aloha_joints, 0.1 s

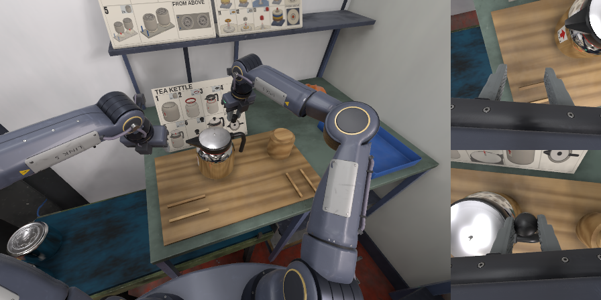R joints 14 50 51 61 122 -78 12, 643 -156 246, 26 9 -96, 32 -95 0, 30. L joints 28 29 66 101 121 -66 44, 497 121 271, 40 -7 -91, -17 -98 0, 51. Torso joints 587. Base. Head -10 48. Camera 51 -14 720, 66 -12 -74, -18 -98 0
[0.483, 0.506, 1.153, 1.767, 2.115, -1.147, 0.772, 0.46, 0.236, 0.875, 0.896, 1.066, 2.131, -1.359, 0.212, 0.28, 0.587, 0.000, 0.000, 0.000, -0.181, 0.833]

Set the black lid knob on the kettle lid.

[0.484, 0.506, 1.153, 1.768, 2.115, -1.146, 0.772, 0.46, 0.167, 0.828, 0.890, 1.161, 2.138, -1.363, 0.384, 0.20, 0.587, 0.000, 0.000, 0.000, -0.182, 0.832]
